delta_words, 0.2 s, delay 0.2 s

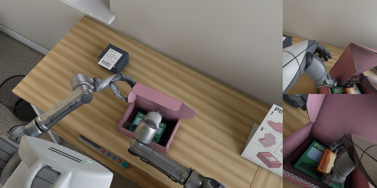R 68 1280 565, -6 100 4, 45 0 89, 69, tips 11 6 133, 25 92 135, 6 92 133, -12 93 132. L -15 1185 688, 78 50 -38, -44 0 -90, 64, tips 12 -11 134, 25 -91 136, 7 -91 135, -11 -92 131. Base. Camera 1323, 2 87 50, 100 -3 0

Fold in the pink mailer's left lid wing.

R down 17 near 2 tipaway 0 close 15t502529497i499485499m501493501r500497500 L right 57 up 11 near 3 ccw 5 open 1t500501500i500500500m500500500r500500500 B500500500
